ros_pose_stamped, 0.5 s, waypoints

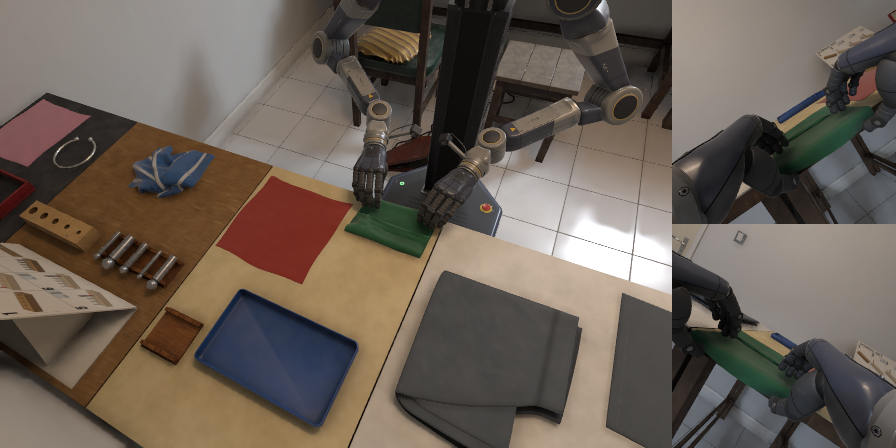R 465 -66 4, 61 26 -75, 75 13 65, 40, tips 15 18 124, 21 74 126, 4 71 125, -12 75 121, -27 75 109. L 466 65 4, 61 -26 -75, -74 15 -65, 40, tips 15 -17 124, 21 -75 125, 4 -70 126, -12 -75 122, -27 -77 109. Base. Camera 1055 191 800, -49 -33 -81, -44 89 -9
right_pose: {position: {x: 0.4647, y: -0.0655, z: 0.0044}, orientation: {x: 0.581, y: 0.734, z: 0.309, w: 0.169}}
right_gripper: {position: 0.0397}
right_thumb: {thumb_x: 0.0153, thumb_y: 0.0181, thumb_z: 0.1243}
right_index: {index_x: 0.0212, index_y: 0.0743, index_z: 0.1256}
right_middle: {middle_x: 0.0040, middle_y: 0.0712, middle_z: 0.1253}
right_ring: {ring_x: -0.0122, ring_y: 0.0748, ring_z: 0.1213}
right_little: {little_x: -0.0272, little_y: 0.0747, little_z: 0.1090}
left_pose: {position: {x: 0.4662, y: 0.0649, z: 0.0037}, orientation: {x: -0.575, y: 0.738, z: -0.308, w: 0.171}}
left_gripper: {position: 0.0398}
left_thumb: {thumb_x: 0.0150, thumb_y: -0.0174, thumb_z: 0.1244}
left_index: {index_x: 0.0206, index_y: -0.0748, index_z: 0.1255}
left_middle: {middle_x: 0.0040, middle_y: -0.0696, middle_z: 0.1255}
left_ring: {ring_x: -0.0122, ring_y: -0.0750, ring_z: 0.1219}
left_little: {little_x: -0.0275, little_y: -0.0773, little_z: 0.1093}
base: {forward: 0.0000, left: 0.0000, turn_left: 0.000}

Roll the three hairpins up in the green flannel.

right_pose: {position: {x: 0.4630, y: -0.0653, z: 0.0097}, orientation: {x: 0.589, y: 0.751, z: 0.266, w: 0.135}}
right_gripper: {position: 0.0221}
right_thumb: {thumb_x: 0.0154, thumb_y: 0.0257, thumb_z: 0.1243}
right_index: {index_x: 0.0212, index_y: 0.0624, index_z: 0.1256}
right_middle: {middle_x: 0.0040, middle_y: 0.0613, middle_z: 0.1253}
right_ring: {ring_x: -0.0122, ring_y: 0.0664, ring_z: 0.1213}
right_little: {little_x: -0.0273, little_y: 0.0647, little_z: 0.1090}
left_pose: {position: {x: 0.4643, y: 0.0650, z: 0.0085}, orientation: {x: -0.585, y: 0.755, z: -0.262, w: 0.137}}
left_gripper: {position: 0.0215}
left_thumb: {thumb_x: 0.0151, thumb_y: -0.0261, thumb_z: 0.1245}
left_index: {index_x: 0.0205, index_y: -0.0649, index_z: 0.1255}
left_middle: {middle_x: 0.0041, middle_y: -0.0585, middle_z: 0.1255}
left_ring: {ring_x: -0.0122, ring_y: -0.0635, ring_z: 0.1219}
left_little: {little_x: -0.0276, little_y: -0.0678, little_z: 0.1093}
base: {forward: 0.0001, left: 0.0000, turn_left: 0.000}
